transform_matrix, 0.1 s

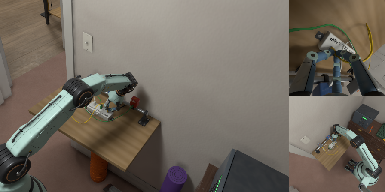R 582 -32 72, -17 37 -91, -16 90 40, 3, tips 0 -16 146, 5 2 146, -6 3 147. Base. Camera -295 -591 1150, 69 27 -67, 49 -85 16
matrix: -0.973 -0.163 -0.166 0.582 -0.215 0.904 0.370 -0.032 0.090 0.396 -0.914 0.072; gripper: 0.003; thumb: 0.000 -0.016 0.146; index: 0.005 0.002 0.146; middle: -0.006 0.003 0.147
base: 0.000 0.000 0.000

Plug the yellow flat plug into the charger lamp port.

matrix: -0.972 -0.162 -0.167 0.583 -0.214 0.903 0.371 -0.032 0.091 0.397 -0.913 0.068; gripper: 0.000; thumb: 0.000 -0.010 0.143; index: -0.004 -0.003 0.141; middle: 0.004 -0.003 0.141
